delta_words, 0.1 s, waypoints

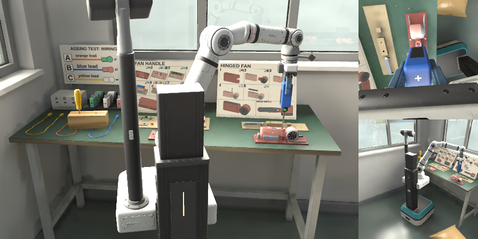R 460 438 1412, 1 100 0, -11 0 -99, 42. Base. Camera 682, 0 37 93, 100 1 0

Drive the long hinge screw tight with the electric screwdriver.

R down 4 tipaway 0 close 12 B499500500
